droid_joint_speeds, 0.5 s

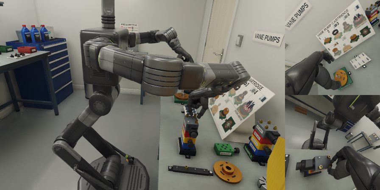R joints 93 46 -98 83 128 -94 -108, 423 -231 171, 1 1 -100, -80 60 0, 7, tips 15 31 124, 15 63 126, 7 44 74, -10 41 66, -22 39 60. L joints 92 58 -81 132 61 -86 73, 414 190 246, 0 0 -100, -100 2 0, 72, tips 15 -3 125, 23 -90 126, 6 -91 126, -10 -40 66, -22 -39 59. Torso joints 316. Base. Camera 245 -865 530, -7 91 -41, 99 9 4

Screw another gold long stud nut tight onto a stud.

[0.24, -0.38, -0.36, 0.10, -0.41, -0.43, -1.44, 0.93, 0.000, 0.000, 0.000, 0.000, 0.000, 0.000, 0.000, 0.000, 0.000, 0.000, 0.000, 0.000, 0.000, 0.000, 0.000, 0.00, 0.00, 0.00, 0.00, 0.00, 0.00, 0.00, 0.24, 0.000, 0.000, 0.000, 0.000, 0.000, 0.000, 0.000, 0.000, 0.000, 0.000, 0.000, 0.000, 0.000, 0.000, 0.000, 0.000, 0.000, 0.000, 0.000]
